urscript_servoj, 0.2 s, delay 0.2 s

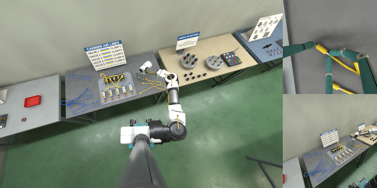R joints 81 13 -114 61 103 -49 152, 706 -21 15, 8 25 -96, -30 -92 -26, 29, tips 0 -47 200, 4 2 199, -11 4 200. Torso joints 504. Base. Head -2 69. Camera 35 -7 1143, 36 -1 -93, -4 -100 0
servoj([1.4216, 0.2302, -1.9896, 1.0630, 1.7968, -0.8634, 2.6540])
rq_move(213)
set_thumb([0.000, -0.047, 0.200])
set_index([0.004, 0.002, 0.199])
set_middle([-0.011, 0.004, 0.200])
set_torso([0.504])
set_base([0.000, 0.000, 0.0000])
set_head([-0.0370, 1.2000])

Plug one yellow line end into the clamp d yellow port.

rq_move(193)
set_thumb([0.000, -0.046, 0.199])
set_index([0.016, 0.010, 0.199])
set_middle([-0.017, 0.010, 0.200])
set_base([0.000, 0.000, -0.0001])
